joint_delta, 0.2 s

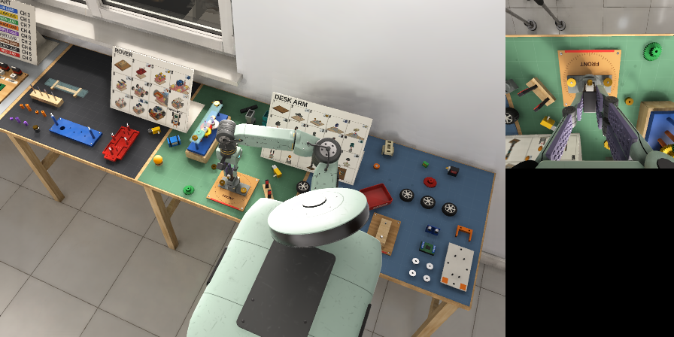R joints -8 104 -84 98 -75 93 -73, 499 435 134, 0 0 -100, 1 100 0, 19. Torso joints 590. Base. Camera -418 -124 1669, 51 26 -82, 41 -91 -3

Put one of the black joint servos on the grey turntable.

R502494494506493493502481 B500500500
